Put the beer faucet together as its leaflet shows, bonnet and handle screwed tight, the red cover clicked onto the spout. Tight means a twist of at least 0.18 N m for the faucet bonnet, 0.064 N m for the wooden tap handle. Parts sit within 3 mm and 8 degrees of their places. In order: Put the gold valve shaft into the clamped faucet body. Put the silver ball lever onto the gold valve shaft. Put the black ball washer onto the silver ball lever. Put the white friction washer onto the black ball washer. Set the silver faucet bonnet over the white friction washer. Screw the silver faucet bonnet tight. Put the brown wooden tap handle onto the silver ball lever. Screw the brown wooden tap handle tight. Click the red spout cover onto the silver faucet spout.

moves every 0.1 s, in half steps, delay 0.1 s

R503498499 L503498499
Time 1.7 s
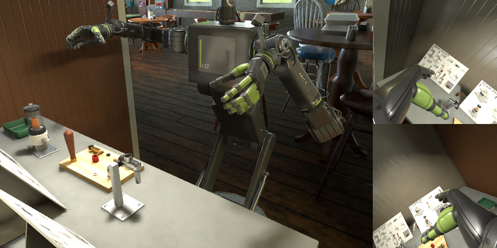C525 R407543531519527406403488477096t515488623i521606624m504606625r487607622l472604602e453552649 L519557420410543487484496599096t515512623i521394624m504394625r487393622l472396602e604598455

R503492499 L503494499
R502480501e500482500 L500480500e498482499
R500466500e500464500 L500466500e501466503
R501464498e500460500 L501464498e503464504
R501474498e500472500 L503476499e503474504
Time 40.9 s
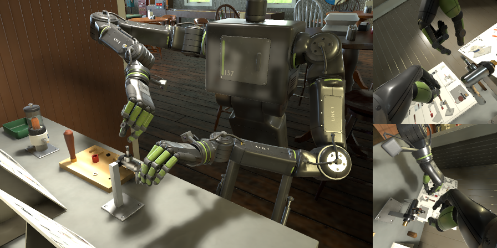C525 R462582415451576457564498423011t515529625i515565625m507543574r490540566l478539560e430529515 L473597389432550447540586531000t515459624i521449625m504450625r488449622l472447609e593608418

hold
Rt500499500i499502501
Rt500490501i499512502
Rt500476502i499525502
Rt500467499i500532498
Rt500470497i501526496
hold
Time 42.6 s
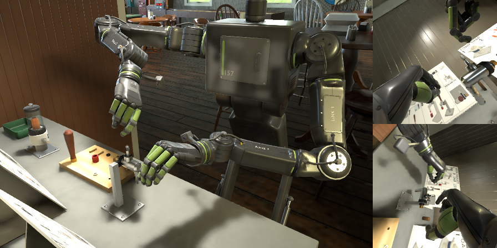C525 R453586429453583468548494413040t515508620i515583618m507543574r490540566l479539560e429535534 L473597389432550447540586530000t515459624i521449625m504450625r488449622l472447609e593608418

R451550587507536485500t501511496i501490499e519528584
R450558585509536489500t501510498i501495500
R451560583508534491500t500502499i500495500
R452566581507534493500t500499500i500497500
R458568575507532493500t500499500
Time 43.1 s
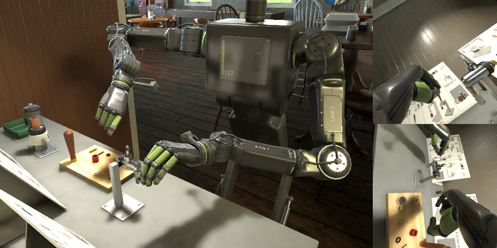C525 R438602457459591491512495401016t517525606i517569608m507543574r490540566l479539560e434543557 L473597389432550447540586531000t515459624i521449625m504450625r488449622l472447609e593608418

R466562563508526495500t500503500
R473554547507520497500t500500499
R486544527t500503499i500497499m500500499r500501498l500500498
R498534508500504500500t500501500i500499500m500500501r500501500l500500499
R504518500t500503500i500497499m500500499r500500499l500500499
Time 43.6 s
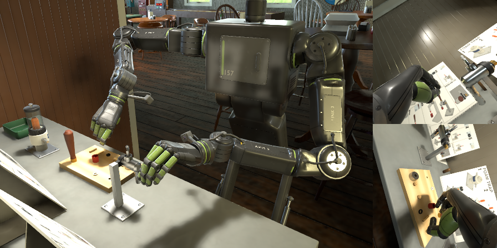C525 R429619472463593504490500400015t517525606i517566608m507543574r490540566l479539559e438546565 L473597389432550447540586531000t515459624i521449625m504450625r488449622l472447609e593608418

R503504499i500502500m500500501r500500501l500500501
Rt501501500
Rr500500501
hold
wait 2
R504514500
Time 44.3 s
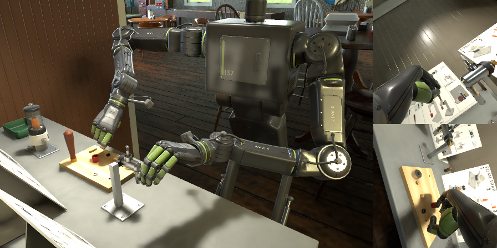C525 R429621472463593504490500401012t518528606i518567607m507543574r490540566l479539560e438547564 L473597389432550447540586530000t515459624i521449625m504450625r488449622l472447609e593608418

R506530499
R506534499
R506530499
R504526500
R504520500
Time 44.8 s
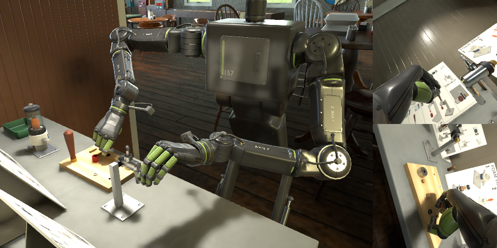C525 R429628472463593504490500401012t518528606i518567607m507543574r490540566l479539560e436547560 L473597389432551447540586531000t515459624i521449625m504450625r488449622l472447609e593608418

R502510501
hold
hold
Rt500505500i500496501
hold
Ri501496500
